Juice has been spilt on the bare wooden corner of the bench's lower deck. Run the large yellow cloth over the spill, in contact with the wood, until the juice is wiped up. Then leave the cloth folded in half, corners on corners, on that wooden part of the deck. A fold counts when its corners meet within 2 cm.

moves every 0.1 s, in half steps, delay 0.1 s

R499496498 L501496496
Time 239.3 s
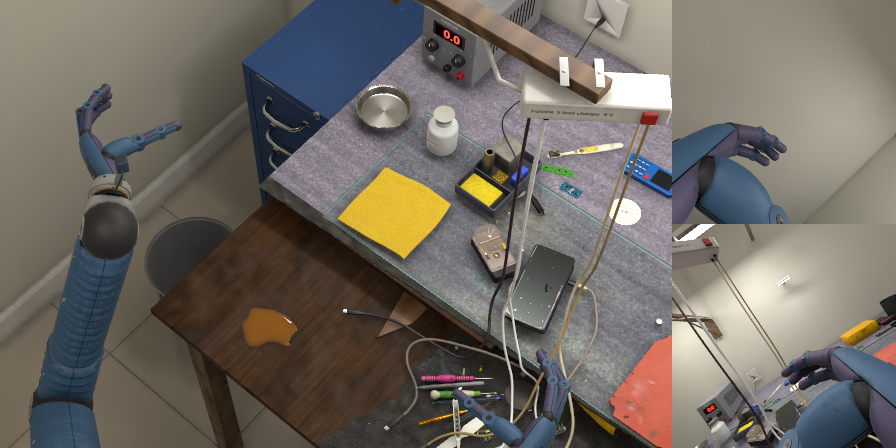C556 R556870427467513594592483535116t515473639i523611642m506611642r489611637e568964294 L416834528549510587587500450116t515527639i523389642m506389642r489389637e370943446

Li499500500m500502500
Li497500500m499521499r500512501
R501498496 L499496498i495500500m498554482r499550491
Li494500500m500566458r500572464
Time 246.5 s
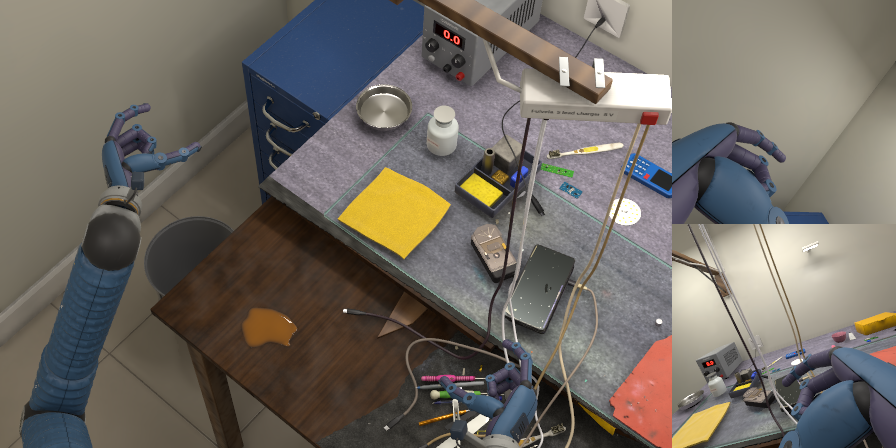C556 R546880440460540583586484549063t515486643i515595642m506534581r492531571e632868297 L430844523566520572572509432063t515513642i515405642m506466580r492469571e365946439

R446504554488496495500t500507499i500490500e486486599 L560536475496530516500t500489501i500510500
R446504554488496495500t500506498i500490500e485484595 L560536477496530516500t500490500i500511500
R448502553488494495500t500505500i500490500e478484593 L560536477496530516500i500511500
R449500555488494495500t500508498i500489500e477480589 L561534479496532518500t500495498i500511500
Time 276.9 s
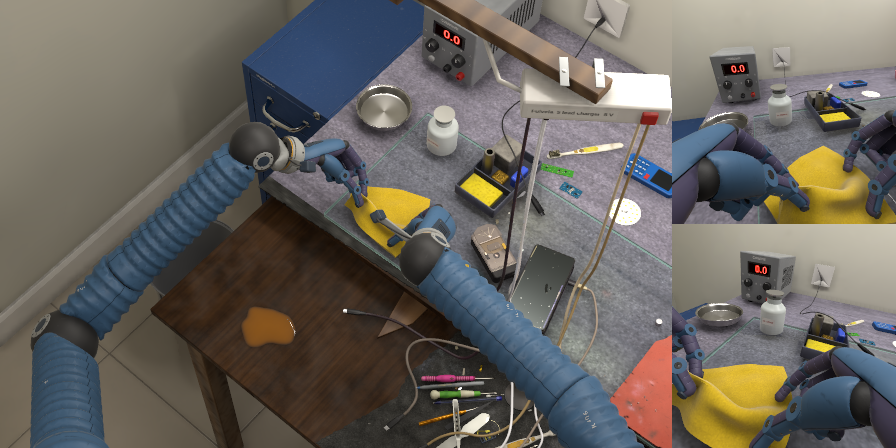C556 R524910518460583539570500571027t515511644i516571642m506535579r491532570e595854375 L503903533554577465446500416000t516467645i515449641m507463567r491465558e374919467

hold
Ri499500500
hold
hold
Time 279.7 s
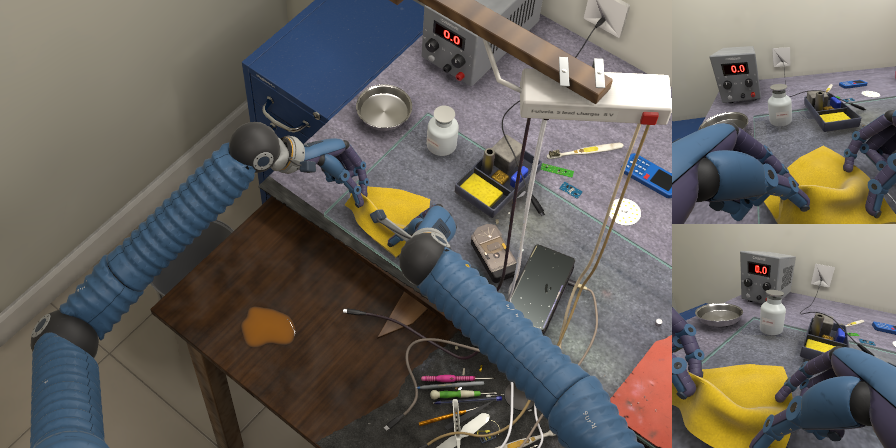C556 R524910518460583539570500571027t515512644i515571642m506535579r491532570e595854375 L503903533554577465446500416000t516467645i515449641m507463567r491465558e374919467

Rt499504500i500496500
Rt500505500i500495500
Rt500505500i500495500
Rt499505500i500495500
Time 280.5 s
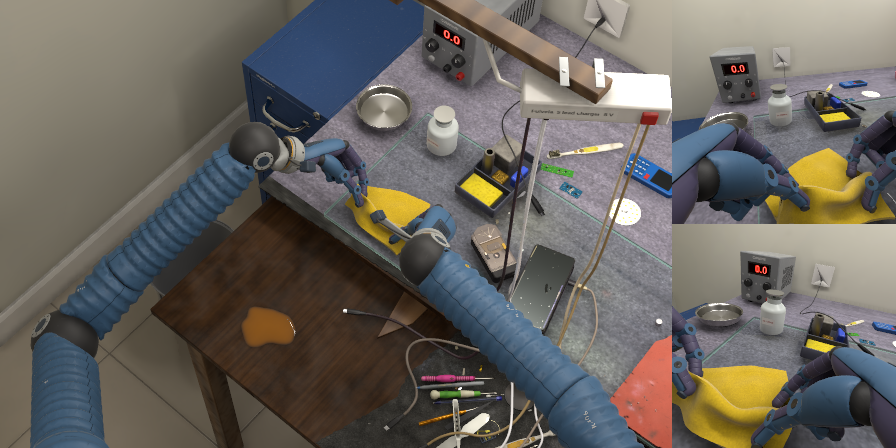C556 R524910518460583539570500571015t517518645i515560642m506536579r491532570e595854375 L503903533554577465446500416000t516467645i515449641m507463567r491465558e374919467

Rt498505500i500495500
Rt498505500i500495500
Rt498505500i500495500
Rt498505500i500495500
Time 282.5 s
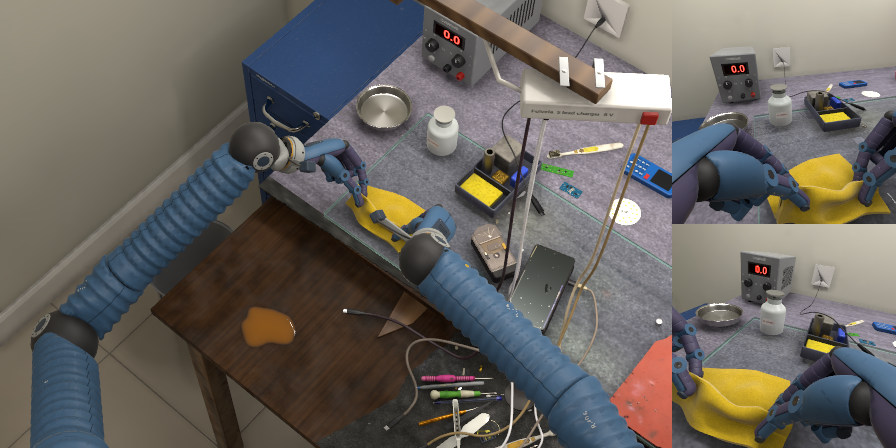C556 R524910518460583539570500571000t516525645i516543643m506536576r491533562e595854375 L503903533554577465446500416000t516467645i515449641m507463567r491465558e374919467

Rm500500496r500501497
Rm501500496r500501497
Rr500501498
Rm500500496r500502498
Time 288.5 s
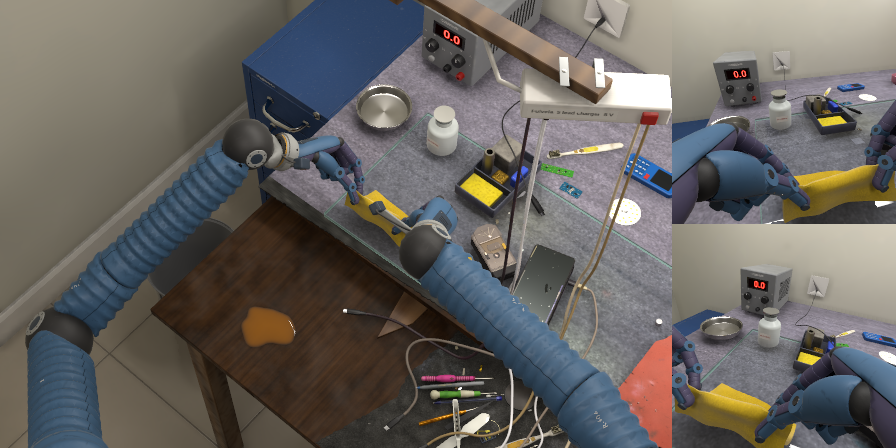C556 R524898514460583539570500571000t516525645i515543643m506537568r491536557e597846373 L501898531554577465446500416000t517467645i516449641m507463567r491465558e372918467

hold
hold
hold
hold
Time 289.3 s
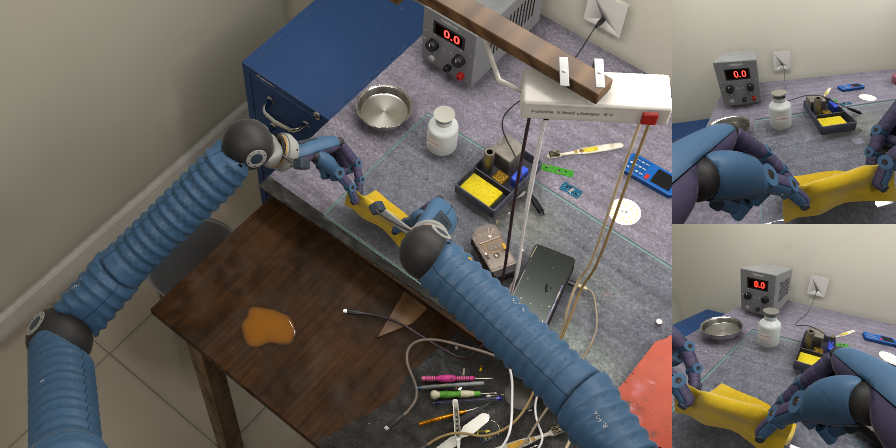C556 R524898514460583539570500571000t516525645i515543643m506537568r491536557e597846373 L501898531554577465446500416000t517467645i516449641m507463567r491465558e372918467

hold
hold
hold
R478494489502500499500 L478494489502500499500
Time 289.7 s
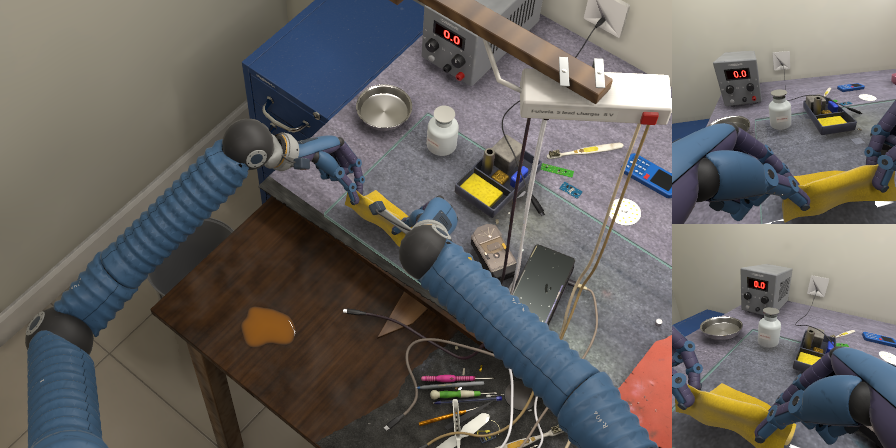C556 R524898514460583539570500571000t516525645i515543643m506537568r491536557e597846373 L501898531554577465446500416000t517467645i516449641m507463567r491465558e372918467

R455492479506500498500e489504511 L454492482503502497500
R427492466512504497500e484508517 L429488474507504494500
R414492457518506497500e484516517 L416488467512508492500
R410502450520506497500e482528519 L414498459514508492500
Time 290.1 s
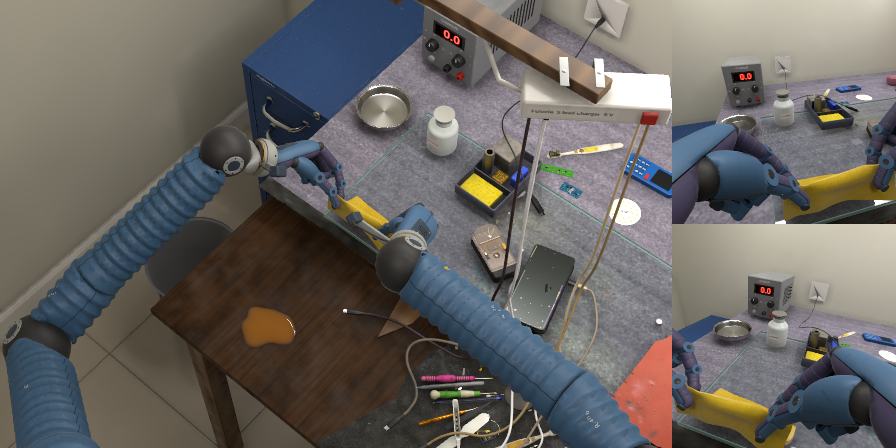C556 R510897508462580546572493569000t516525645i515543643m506537568r491536557e596847374 L488897526556576468444507417000t517467645i516449641m507463567r491465558e357917461

R419508445518506497500e484532517 L421506453512508491500
R432524440512504499500e485536514 L433522446507506494500
R444534441e488536509 L445534442e443528437
R454544446e488538509 L456544446
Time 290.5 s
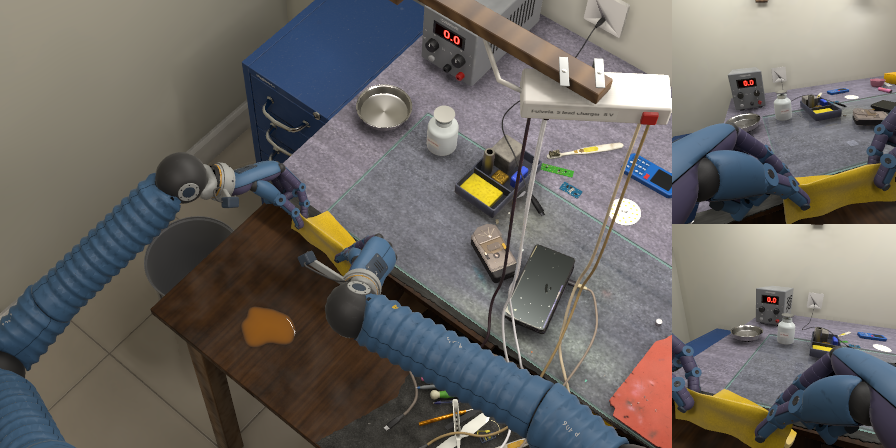C556 R496901497465576555574486566000t516525645i515544643m506537568r491536557e594853376 L474901516558576471442514420000t517467645i516449641m507463567r491465558e341921448

R462552452500500500500e488540509 L463552454
R466554459e486540510 L466554459
R467556461e488546508 L469556461
R469556461e486544508 L469556461
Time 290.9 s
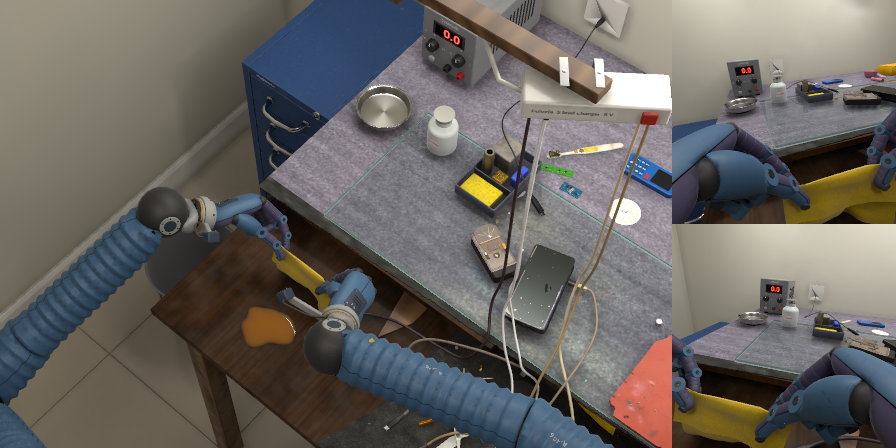C556 R488913488465576555574486566000t516525645i515544643m506537568r491536557e592861377 L466913507558576471442514420000t517467645i516449641m507463567r491465558e334928435

R468556459e486542508 L469556461
R468550459e484540509 L466550458
R466540458e484536509 L466540458
R466526458e484528509 L466526459
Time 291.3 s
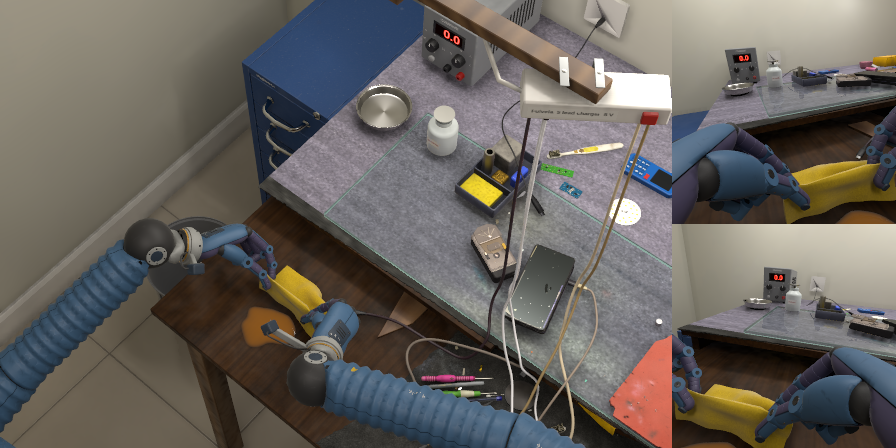C556 R481924480465576555574486566000t516525645i515544643m506537568r491536557e590869378 L459924499558576471442514420000t517467645i516449641m507463567r491465558e328933421

R466516459e484522509 L469514461
R469506461498500501500e486516508 L469506461
R471502460497500503500e488516508 L469502461497502503500
R469498461497500505500e488510509 L469498461495500505500
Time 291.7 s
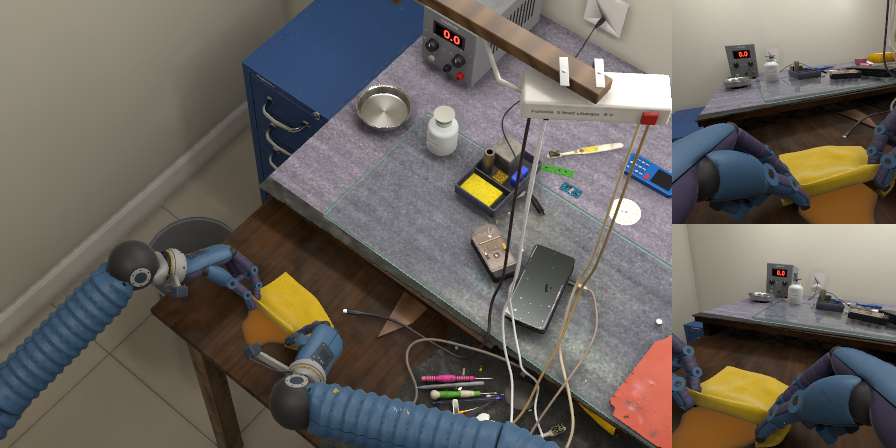C556 R474927472465576554574487566000t516525645i515544643m506537568r491536557e588872379 L452927491558576470441513420000t517467645i516449641m507463567r491465558e323935411

R469496463495500505500 L469496463493500506500
R469494461493500506500 L469496463493500506500
R469496461494500508500e489518505 L469496461491502506500
R469496461494500508500e488512508 L469496461491502506500
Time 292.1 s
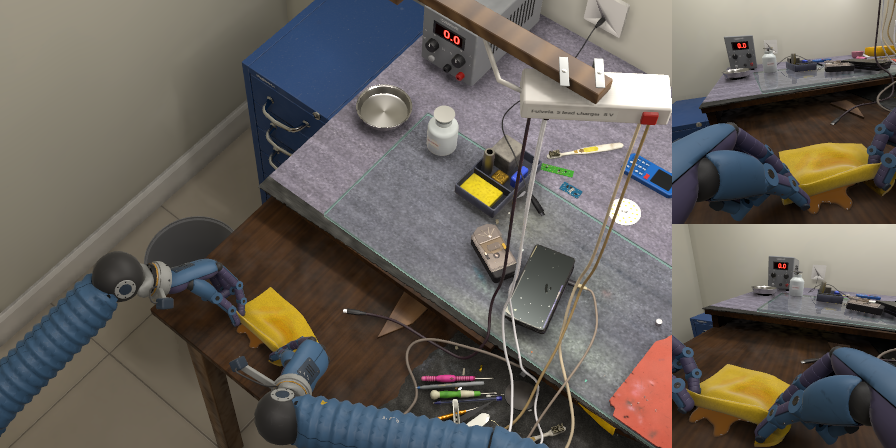C556 R468927464461576551575493566000t516525645i515544643m506537568r491536557e586875381 L446927483555577466441507420000t517467645i516449641m507463567r491465558e318933405

R469496463493500506500e488514508 L469494463493500504500
R471490462493500506500e487514506 L469490463493500506500
R471482462494500508500e489508507 L472482464493500506500
R477462469495500505500e490494509 L475462469493502504500
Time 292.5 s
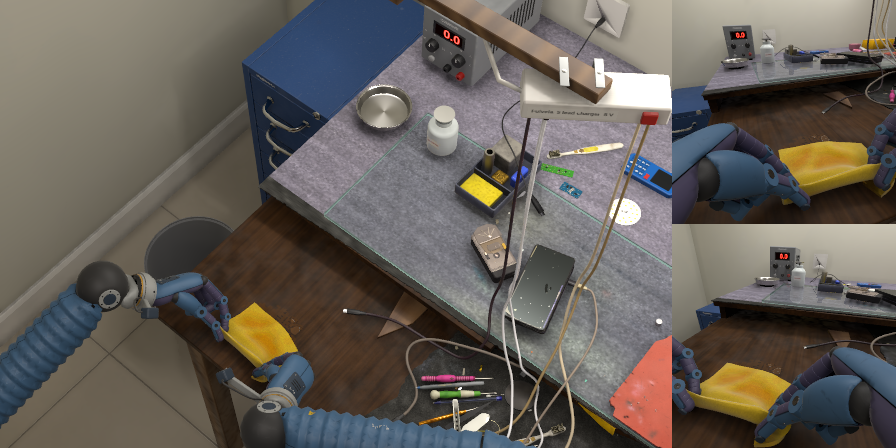C556 R461925456457577548575500566000t516525645i515543643m506537568r491536557e584877382 L439925475552577463441501419000t517467645i516449641m507463567r491465558e314931399

R481446476497500503500e493482512 L481446476495502504500
R490428486e495468512 L490426486
R496424493e498466509 L496424495
R499428498e500462508 L499428498
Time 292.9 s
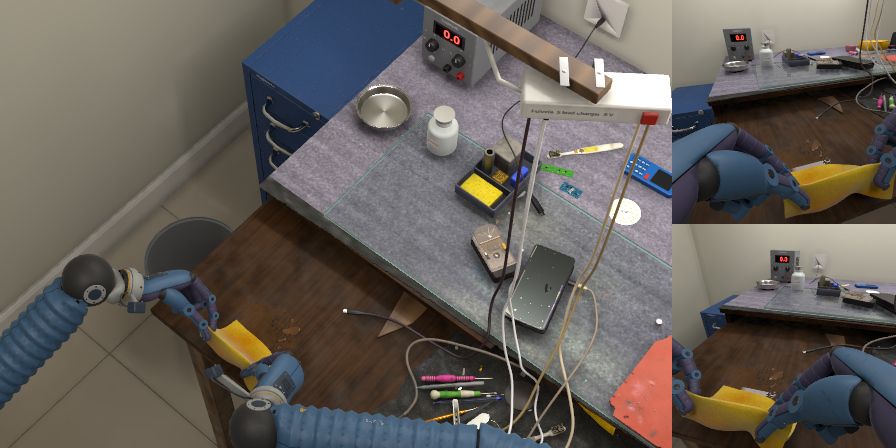C556 R459912453456577547575502566000t516525645i515543643m506537568r491536557e583871383 L436913472551577461441498420000t517467645i516449641m507463567r491465558e312927403

R501444498e500472506 L501444498
R504486501e500500500 L504486501
R508526506e503518495 L508524506
R515548517e506524492 L515548517
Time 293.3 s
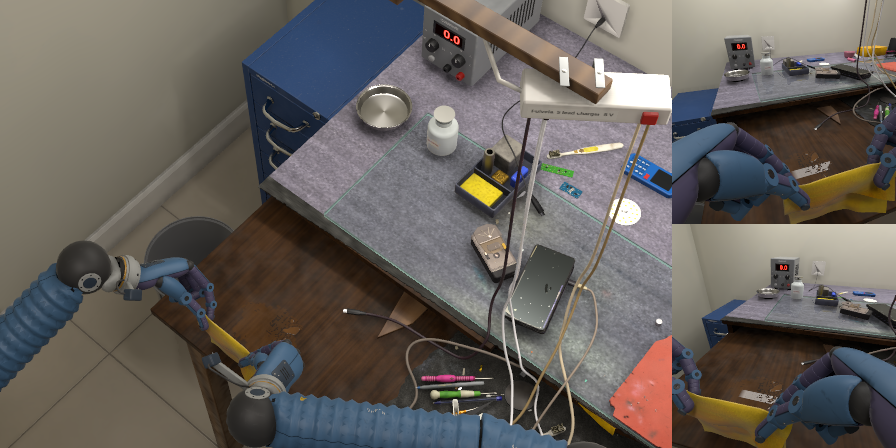C556 R459909454456577547575502566000t516525645i515543643m506537568r491536557e583869383 L437909473550577460440498420000t517467645i516449641m507463567r491465558e312925406

R523554525504500499500e508526490 L523554525503500497500
R529552529505500495500e508524490 L529552531507500496500
R531548531506500492500e506520490 L529548531509498494500
R532540533508500492500e504512493 L530540533511498493500
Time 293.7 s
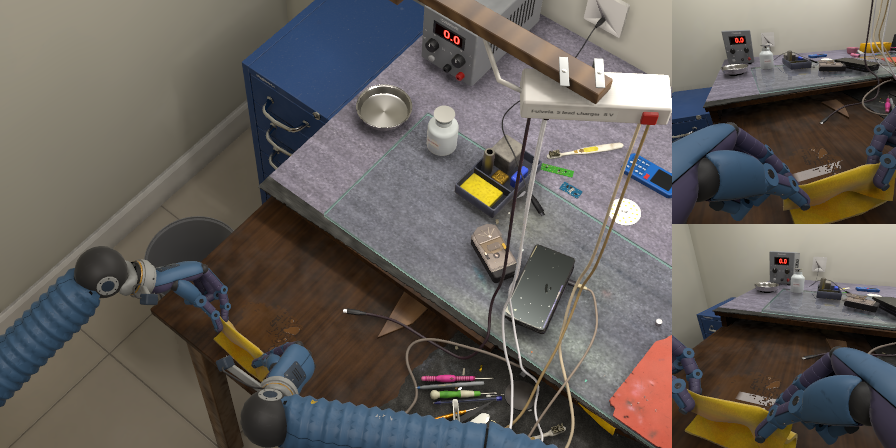C556 R465921461459577549575498566000t516525645i515544643m506537568r491536557e585873381 L443921480553577463440502420000t517467645i516449641m507463567r491465558e315929406

R532534535510500491500e503508495 L532532535511500493500
R532522535508500492500e503504497 L532520535511500493500
R532510535508500492500e504498499 L530510533509498494500
R532502533507500494500e504494499 L530502533507498494500
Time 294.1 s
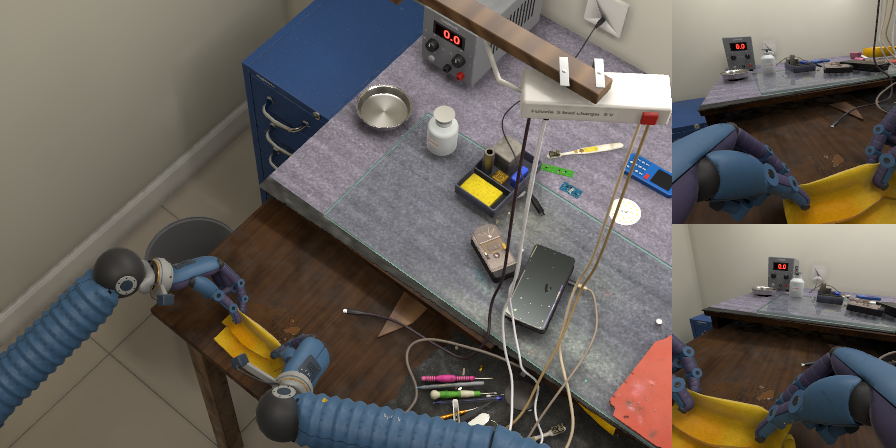C556 R472927469463577553574490566000t516525645i515544643m506537568r491536557e587873380 L449927488556576468441510420000t517467645i516449641m507463567r491465558e320932410

R530498533505500495500e505496496 L532498533507500496500
R532496533503500497500e505494496 L532496535
R532496535e505494496 L530496535
R532496535e505494496 L530496535
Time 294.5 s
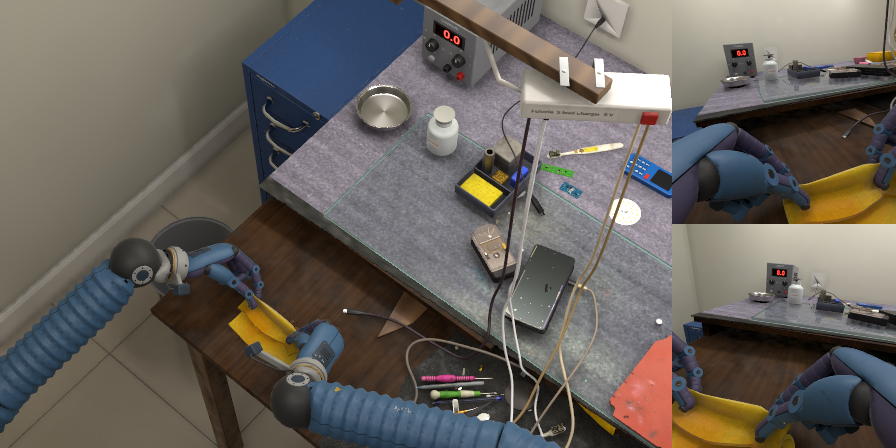C556 R478927476465576555574486566000t516525645i515544643m506537568r491536557e589872379 L456927495557576470441513420000t517467645i516449641m507463567r491465558e324932418

R532496535e505496496 L532494535
R534496534e503496497 L532496535
R532496535e503500497 L532496535
R532494535e501498498 L532494535
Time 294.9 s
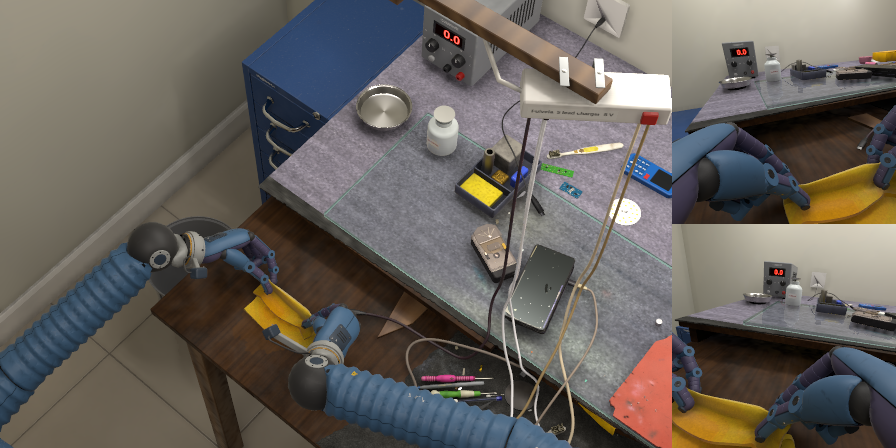C556 R485926484465576555574486566000t516525645i515544643m506537568r491536557e590870378 L463927503558576470441513420000t517467645i516449641m507463567r491465558e330931427

R532498535e500500500 L532496533
R532496533e500498500 L529496531
R528498528 L527498530
R517496516 L517494518
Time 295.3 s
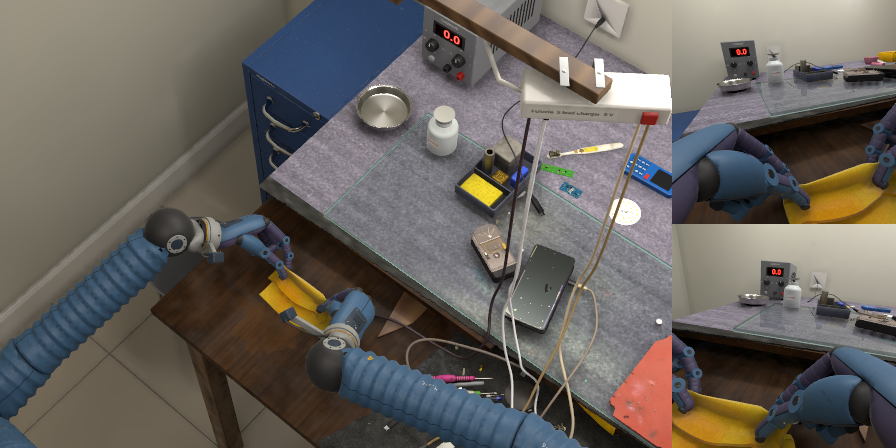C556 R491927492465576555574486566000t516525645i515544643m506537568r491536557e591869377 L469927511558576470441513420000t517467645i516449641m507463567r491465558e336931434

hold
R499496498
hold
L499496498
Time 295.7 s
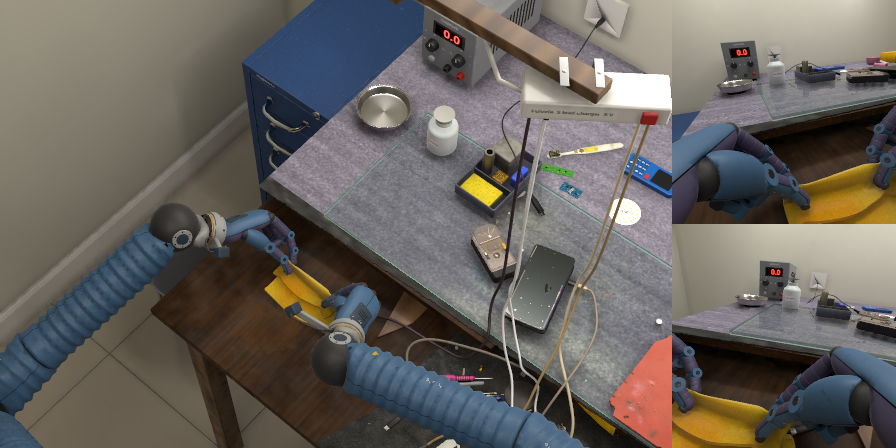C556 R492927493465576555574486566000t516525645i515544643m506537568r491536557e592869377 L470927511558576470441513420000t517467645i516449641m507463567r491465558e336931435

R501484498 L499484498
R502462499e499478504 L502460499
R502436499e502462506 L502434499
R502416499e502452506 L502416499
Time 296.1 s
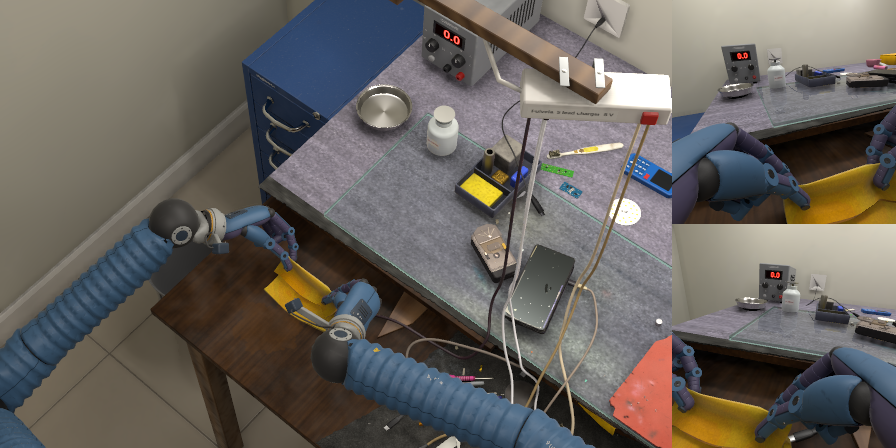C556 R492920493465576555574486566000t516525645i515544643m506537568r491536557e592865377 L470920512558576470441514420000t517467645i516449641m507463567r491465558e336928438

R492434488e499466504 L491434488
R478474471e493492506 L476474471
R466518458e491522506 L466520459
R466544458e489538507 L466546458499500498500
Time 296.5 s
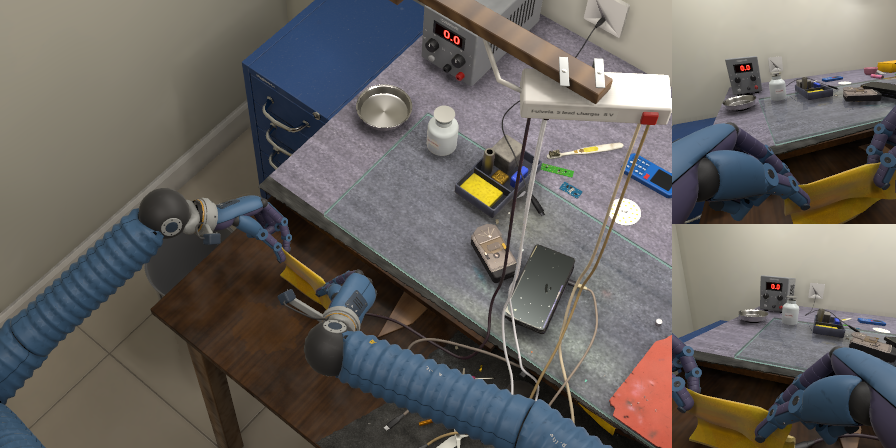C556 R488914488465576555574486566000t516525645i515544643m506537568r491536557e592862377 L466914507558576471441514420000t517467645i516449641m507463567r491465558e332926435

R466550458e486542508 L466550458
R465548456e484540509 L465548456
R463538456e482534509 L465536456
R466524458e484528509 L466524458
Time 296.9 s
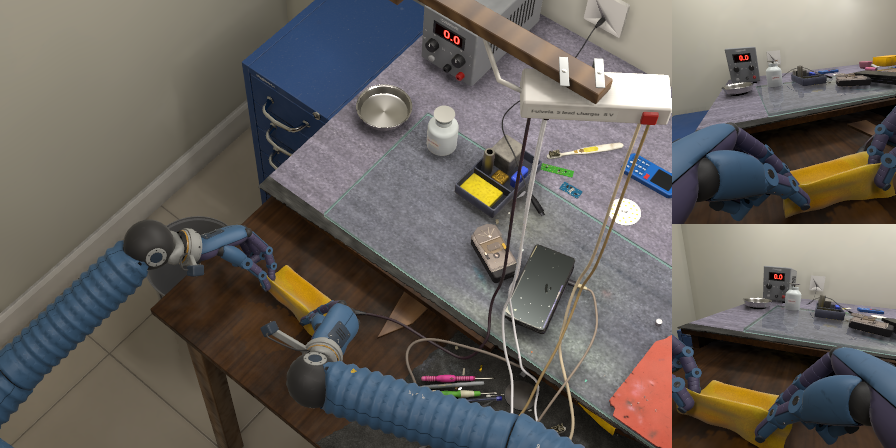C556 R481925480465576555574486566000t516525645i515544643m506537568r491536557e590869378 L459925498558576471442514420000t517467645i516449641m507463567r491465558e327932421

R466512459e484520511 L466512459
R469506461e484516511 L469506461
R469500461497500503500e486512510 L469498461497500503500
R469496461495500505500e488512508 L469496461493502506500
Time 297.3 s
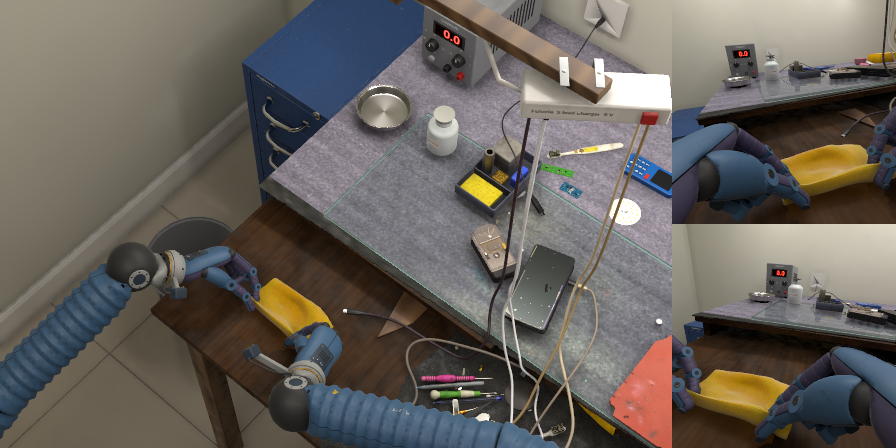C556 R474927472465576554574487566000t516525645i515544643m506537568r491536557e587872380 L452927490558576470442513420000t517467645i516449641m507463567r491465558e322934411

R468498459493500506500e489518505 L469498461491502506500
R467496461494500508500e488512508 L469496463493500506500
R469496461494500508500 L469496461493500506500
R469496461494500508500 L469496461491500506500
